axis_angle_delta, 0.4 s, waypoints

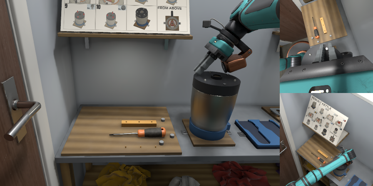R 487 148 243, -12 56 -82, 98 21 1, 15. Base. Camera -226 185 451, 89 22 -41, 25 -97 3

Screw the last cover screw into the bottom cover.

position: 0.0 0.0 0.0; rotation: 0.00 0.01 1.00 45.1; gripper: 0.0
base: 0.0 0.0 0.0
